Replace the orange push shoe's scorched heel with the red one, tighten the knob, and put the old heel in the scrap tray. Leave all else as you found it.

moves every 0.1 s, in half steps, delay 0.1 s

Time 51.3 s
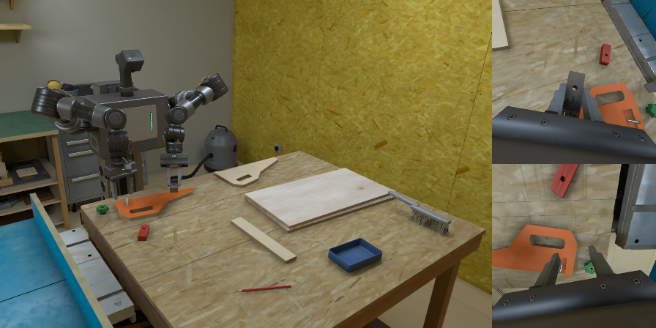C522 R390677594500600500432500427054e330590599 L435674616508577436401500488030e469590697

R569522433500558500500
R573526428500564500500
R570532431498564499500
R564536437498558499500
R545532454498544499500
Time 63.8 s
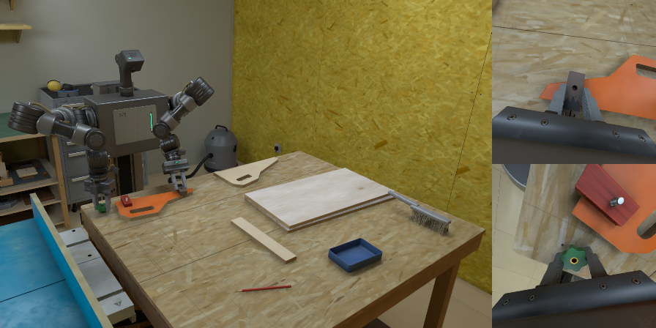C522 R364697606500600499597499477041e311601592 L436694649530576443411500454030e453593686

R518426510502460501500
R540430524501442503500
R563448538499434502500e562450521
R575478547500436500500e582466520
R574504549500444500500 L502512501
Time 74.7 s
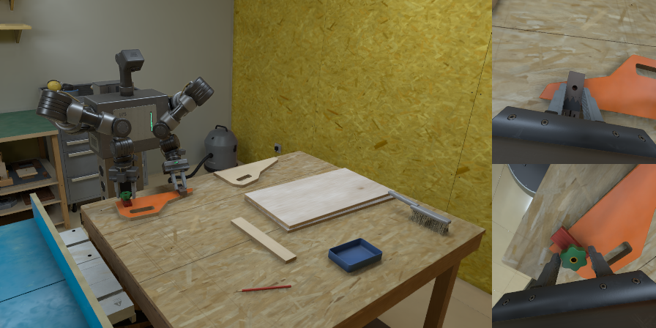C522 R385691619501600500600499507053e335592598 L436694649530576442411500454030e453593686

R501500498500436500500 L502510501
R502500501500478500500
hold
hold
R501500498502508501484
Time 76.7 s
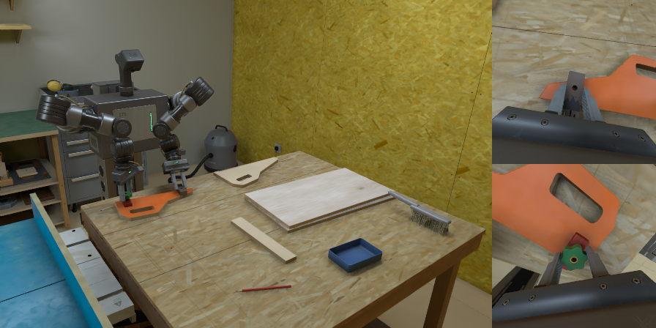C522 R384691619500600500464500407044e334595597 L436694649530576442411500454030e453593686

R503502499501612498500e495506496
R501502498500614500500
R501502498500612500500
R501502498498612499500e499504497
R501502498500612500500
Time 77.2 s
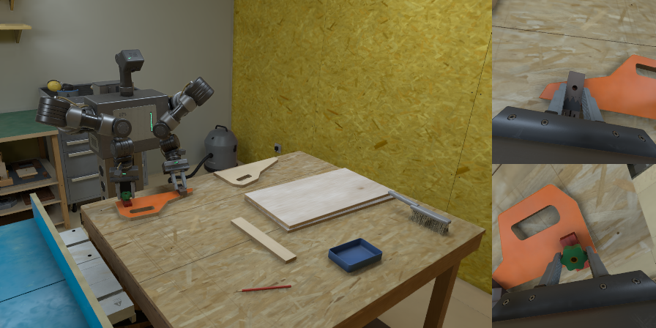C522 R384691619500600500400500494044e334597596 L436694649530576442411500454030e453593686

R501502498500612500500 L502510501
R501502498498612499500e502500501
R501502498500614500500
R501502498500612500500
R501502498498612499500
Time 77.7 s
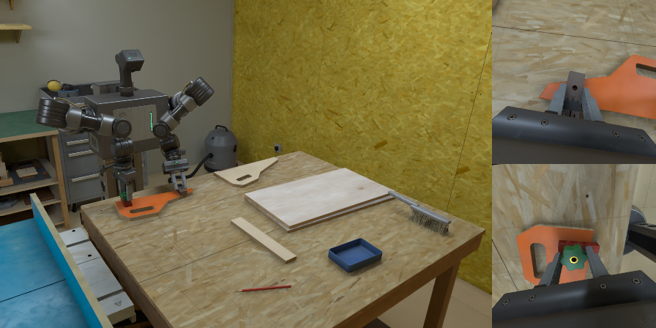C522 R384691619500600500437500577044e333598596 L436694649530576442411500454030e453593686

R501502498500614500500e499506497
R501502498500612500500
R501502498498612499500
R501502498500604500500e500502500 L502512501
R501500498500566500500
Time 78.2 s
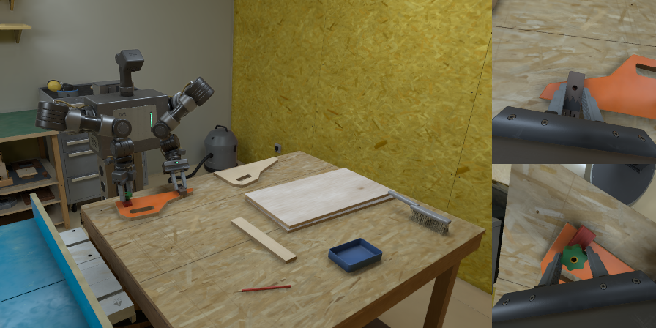C522 R384691619500600500544500590044e333600595 L436694649530576442411500454030e453593686

hold
R501500498500504500500
L500510500
hold
R501500498500498500510
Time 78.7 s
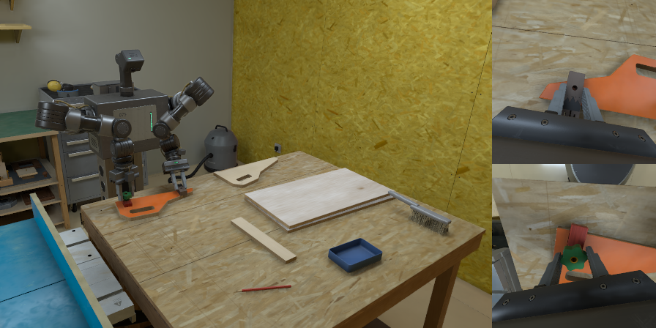C522 R384691619500600500560500580044e333600595 L436694649530576442411500454030e453593686

R501500498500492500509
R500500500500486500500
R502502501500482500500
R503502499500476500500
R501502498500444500500
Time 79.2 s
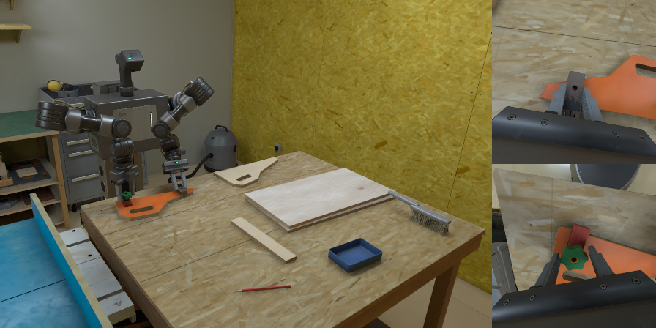C522 R385691619500600500549500587053e333600595 L436694649530576442411500454030e453593686

R500500500500408500500
R500500500500392500500e502488505
R503500499498388499500
R503500499498388499500
R500502500499388502500
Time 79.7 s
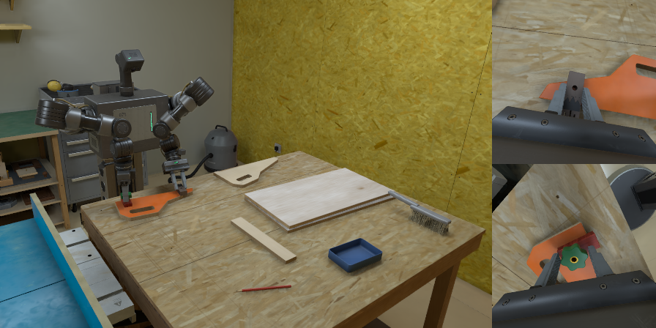C522 R385691619501600500457500590053e333599595 L436694649530576442411500454030e453593686

R500502500499388502500e503492503 L502512501
R501500498500388500500
R503500499500388500500
R503500499500388500500e502490505
R503500499500388500500
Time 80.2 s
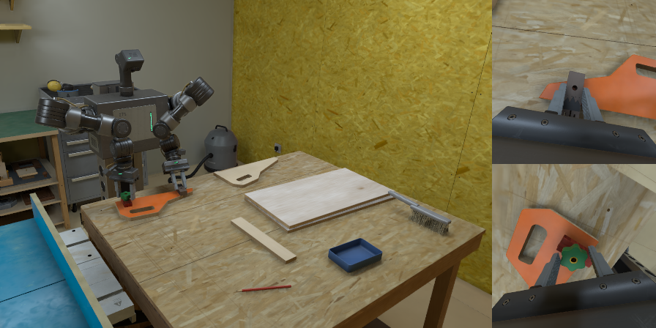C522 R384691619500600500400500508053e334597596 L436694649530576442411500454030e453593686

R500500500499388502500 L500510500
R500502500500388500500
R503502499500388500500
R501500498500390500500e502490505
R501500498500390500500
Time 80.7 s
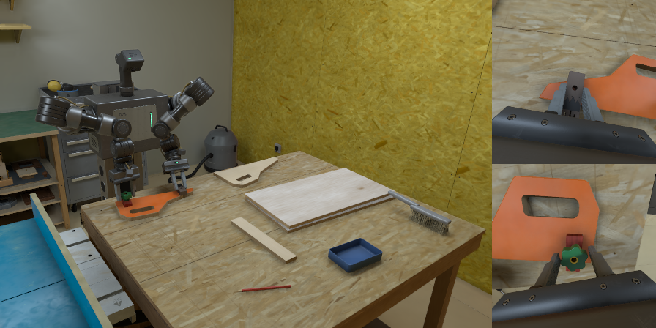C522 R384691619500600500443500418053e334595597 L436694649530576442411500454030e453593686

R501500498500388500500
R501502498500386500500
R500500500500388500500e502490505
R502500501500388500500
R502500501500390500500
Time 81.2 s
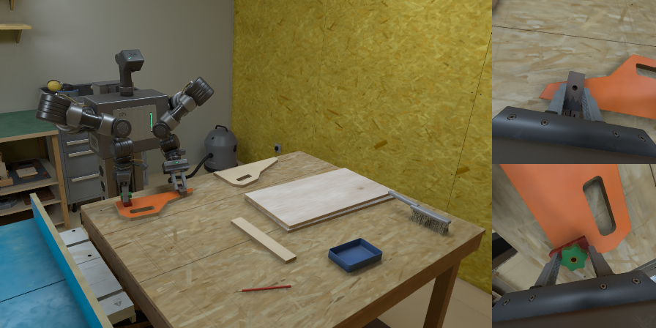C522 R385691619500600500543500410053e334594597 L436694649530576442411500454030e453593686

R501502498500388500500e502492505
R501502498500388500500 L502512501
R503500499500388500500
R501500498499388502500 L502510501
R501500498499394502500e504490506
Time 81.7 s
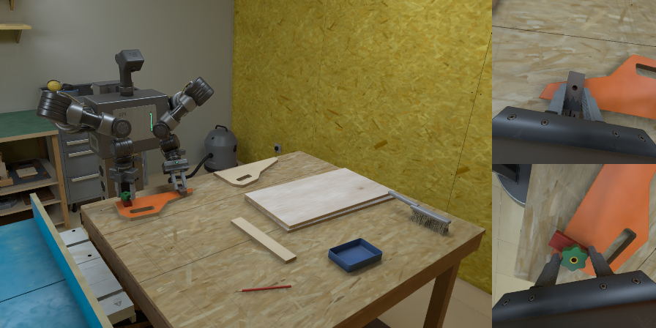C522 R384691619500600500600500491053e335592598 L436694649530576442411500454030e453593686

R500500500500424500500
R502500501500458500500
R503500499500476500500
R503502499500478500500
R500502500500478500500
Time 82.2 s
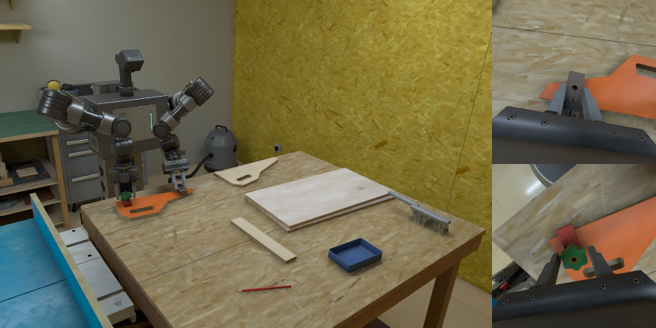C522 R385691619500600500594500535053e335591599 L436694649530576442411500454030e453593686

R500500500500478500500
R503500499500478500500
R503500499500478500500
R504504506502476501500e523452531
R501502503502480501500e545400572
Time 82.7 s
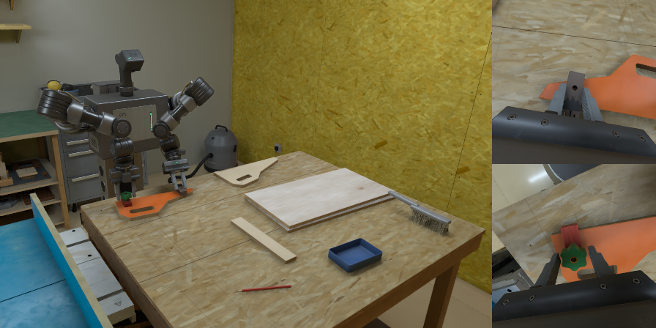C522 R385692620500600501584499555053e337587601 L436694649530576443411500454030e454593686

R499496496499490502500e536418563 L502512501
hold
hold
R499504497501500498500 L501512498
hold
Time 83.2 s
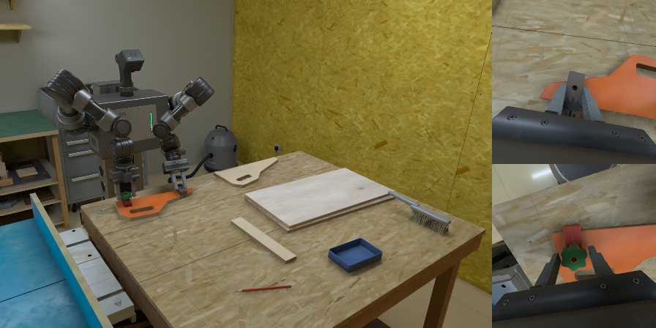C522 R384691619500600500581500558053e341577609 L436694649530576443411500454030e453593686

L501510498
R503500499500500500483
hold
hold
hold
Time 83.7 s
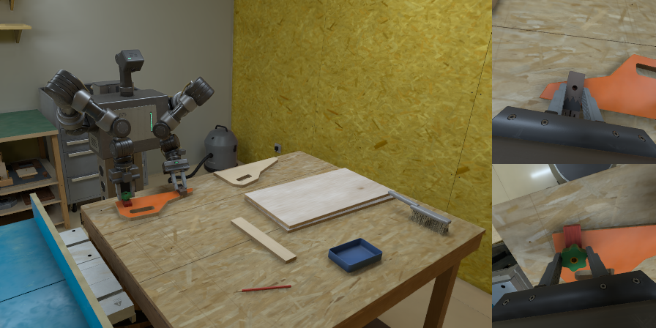C522 R384691619501600500581500558044e341577609 L436694649530576442411500454030e454593686

R501500498500502500500
R501500498500514500500e496508492
R503500499500534500500e489522482
R503502499500566500500e477548463 L501512498
R503502499500596500500e472566452
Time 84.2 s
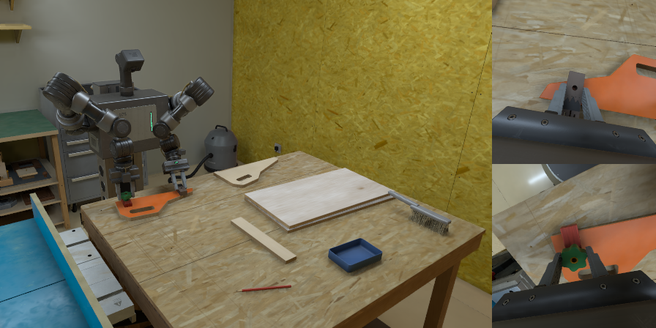C522 R384691619500600500590500543044e340579607 L436694649530576442411500454030e453593686

R501500498500610500500
R501500498500612500500 L501510498
R501500498500612500500
R501500498500612500500
R501500498501612498500
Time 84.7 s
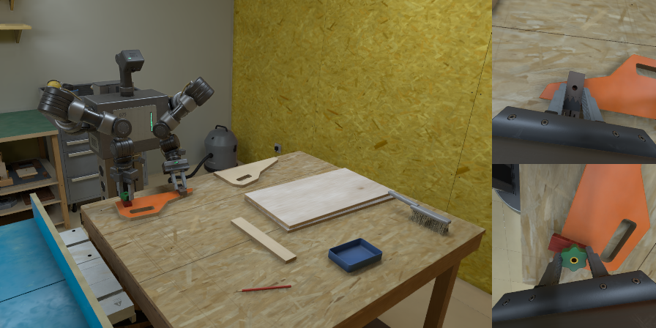C522 R385691619500600500584500446044e336589600 L436694649530576442411500454030e453593686

R500500500501612498500
R500500500501612498500e497504497
R501500498501612498500
R501500498501614498500
R501500498501614498500e496504499
